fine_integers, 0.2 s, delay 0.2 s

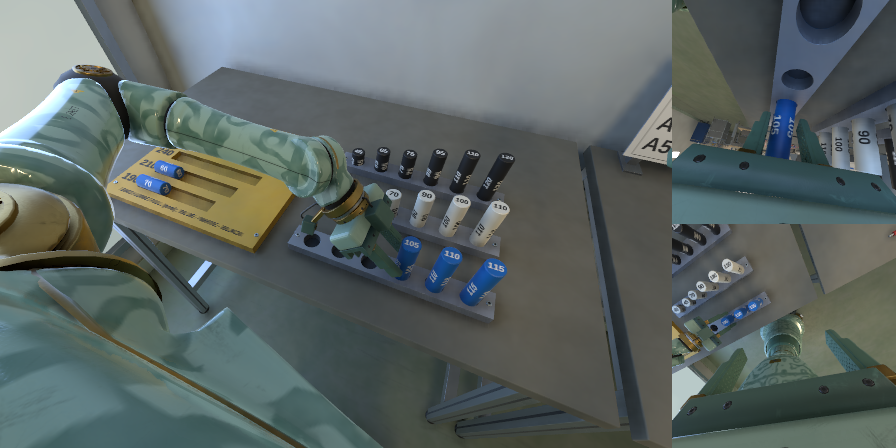R 399 -100 354, 0 0 -100, 0 -100 0, 110. L 403 117 57, 17 -68 -71, 97 25 -1, 38. Base. Head 38 52. Camera 146 46 465, 49 38 -79, 61 -79 0
39910,-9989,35442,31413,4,-19,11000,40257,11679,5731,14999,19490,-6191,3767,0,0,0,6614,9064

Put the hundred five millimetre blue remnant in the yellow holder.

39904,-10001,35439,31416,4,-13,11000,40304,11684,5688,15001,19482,-6180,0,19,23,-2,6604,9060
